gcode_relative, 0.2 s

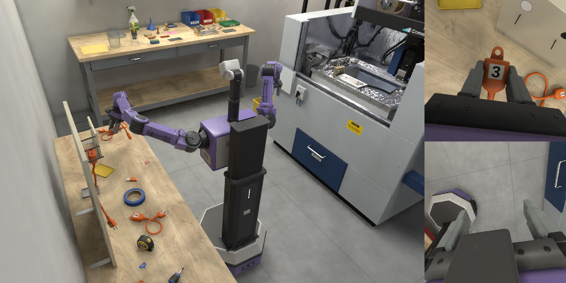R 415 -568 170, 0 0 -100, 0 -100 0, 94. L 527 571 141, -16 40 -90, 93 38 1, 39. Base. Camera -1183 806 1240, 71 -39 -59, -47 -88 2

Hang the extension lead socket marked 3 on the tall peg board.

T2 G91 G1 X-5.2 Y-0.8 Z41.6 A5.4 B2.0 C-5.3 S29.2
